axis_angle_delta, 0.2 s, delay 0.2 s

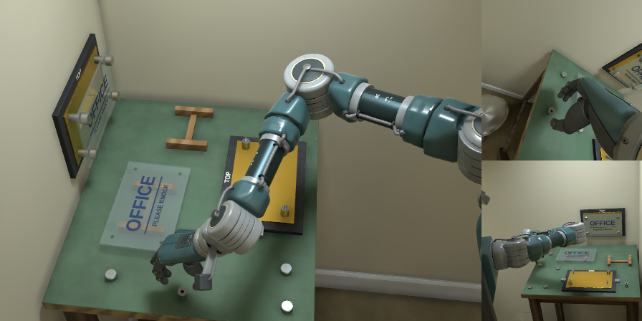R 570 -229 915, 0 0 -100, 86 -51 0, 48, tips 15 15 125, 23 77 125, 7 78 126, -10 41 66, -21 39 59. Base. Camera 597 399 1919, -15 -67 -73, -98 21 1

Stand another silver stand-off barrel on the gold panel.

position: -0.1 -0.2 -2.3; rotation: -0.07 -0.64 0.77 0.7; gripper: 3.5; thumb: 0.0 0.7 0.0; index: 0.0 -0.7 0.0; middle: 0.0 -0.7 0.0; ring: 0.0 0.0 0.0; little: 0.0 0.0 0.0
base: 0.0 0.0 0.0
